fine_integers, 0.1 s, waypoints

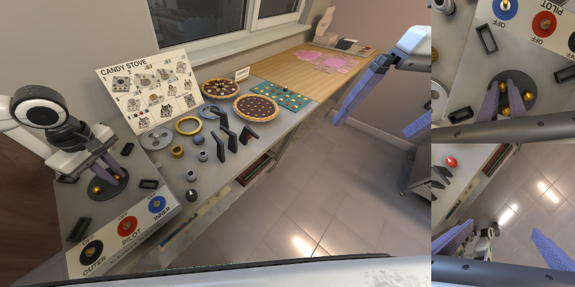R 360 -370 282, 0 0 -100, -34 -94 0, 128. L 382 287 85, -1 0 -100, -93 38 1, 18. Base. Camera 148 -5 494, 65 -5 -76, -7 -100 0
36034,-37007,28201,-30933,5394,-33,12800,38156,28669,8522,17488,-26040,-131,1799,0,0,0

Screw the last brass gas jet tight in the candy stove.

36139,-37038,28185,-30931,5396,-32,12800,38256,28664,8562,11372,-29197,-34,0,0,-2,-3
